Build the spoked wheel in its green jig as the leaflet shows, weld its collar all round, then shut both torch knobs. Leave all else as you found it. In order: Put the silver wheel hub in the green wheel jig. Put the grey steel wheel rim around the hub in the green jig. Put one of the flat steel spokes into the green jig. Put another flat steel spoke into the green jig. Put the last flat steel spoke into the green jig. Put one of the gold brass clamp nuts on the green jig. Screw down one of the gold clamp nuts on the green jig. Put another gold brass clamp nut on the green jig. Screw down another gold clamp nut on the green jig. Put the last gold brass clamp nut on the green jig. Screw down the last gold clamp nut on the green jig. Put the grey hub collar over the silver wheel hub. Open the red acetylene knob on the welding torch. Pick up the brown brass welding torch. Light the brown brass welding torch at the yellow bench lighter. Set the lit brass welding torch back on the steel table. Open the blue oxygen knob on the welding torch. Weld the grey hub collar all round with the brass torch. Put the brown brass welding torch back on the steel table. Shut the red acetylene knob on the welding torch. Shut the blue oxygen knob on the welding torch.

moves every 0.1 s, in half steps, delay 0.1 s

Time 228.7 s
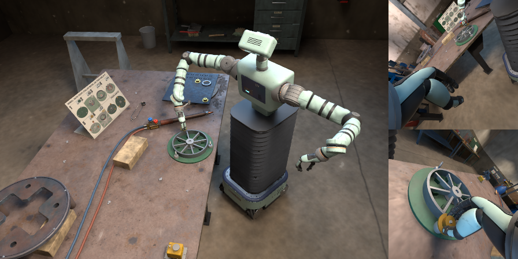C543 R462831615500600501504501400020t513523604i521554605m505555605e474746697 L615785477500600500598500481019t513476604i518444606m503445605e680756526

R501500503498558499500t502527489e513518521
R501500503497560501500
R499500504499566502500e517552521
R498500503502580501500
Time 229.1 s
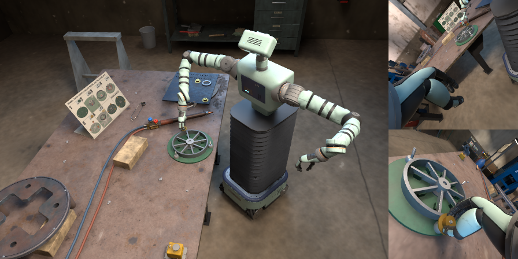C543 R462831615501600500460501408019t513523604i521554605m505556605e477752701 L615785477500600500598500481019t513476604i518444606m503445605e680755526

R498500503501596503500
R498500503498602503500t502526490i497487496
R498500503499602502500t501520493i497490497m500490496
R497500505502602501500t500507498i499497499m500496499e492574437
